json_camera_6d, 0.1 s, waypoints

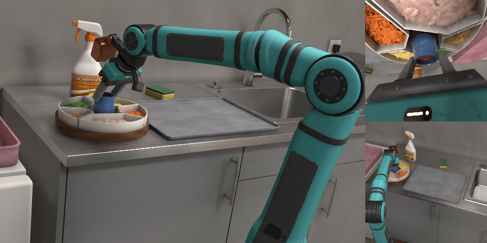R -224 -76 1456, -53 62 57, -63 16 -76, 57. Camera 511, 14 -94 -31
{"arm": {"position": [-0.224, -0.076, 1.456], "rotation": [0.565, 0.766, -0.306, -0.631, 0.162, -0.759], "gripper": 0.057}}

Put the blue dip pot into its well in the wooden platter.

{"arm": {"position": [-0.226, -0.057, 1.462], "rotation": [0.564, 0.767, -0.306, -0.631, 0.162, -0.759], "gripper": 0.047}}
